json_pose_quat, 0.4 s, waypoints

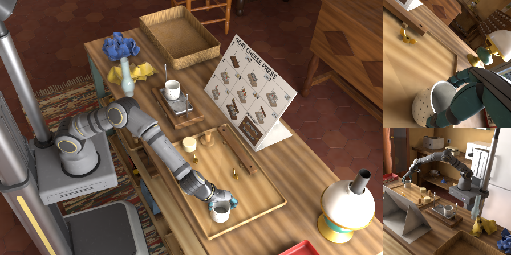R 488 -360 862, 0 0 -100, 98 -17 0, 59, tips 13 3 105, 18 74 105, 4 75 105. Camera 149 -1021 2084, 22 63 -74, 95 -32 1
{"arm": {"position": [0.488, -0.360, 0.862], "rotation": [0.002, -0.766, -0.643, 0.000], "gripper": 0.059, "thumb": [0.013, 0.003, 0.105], "index": [0.018, 0.074, 0.105], "middle": [0.004, 0.075, 0.105]}}

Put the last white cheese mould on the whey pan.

{"arm": {"position": [0.480, -0.347, 0.917], "rotation": [0.001, -0.760, -0.650, 0.000], "gripper": 0.044, "thumb": [0.014, 0.018, 0.104], "index": [0.018, 0.065, 0.105], "middle": [0.004, 0.070, 0.105]}}
